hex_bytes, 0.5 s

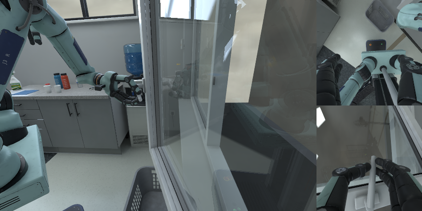R -95 180 616, 90 24 -37, -19 97 16, 7, tips 0 -6 172, 15 25 181, -15 21 181. L -572 -54 779, 0 100 0, 63 0 -78, 152, tips 0 92 177, 15 -91 178, -15 -91 178. Camera 1338, -2 36 93, 100 4 0

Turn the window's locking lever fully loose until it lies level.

7E674B7C494A84164AFFF8008008008008008008008008007FD7F58008008007FB000800800800800800800800800800
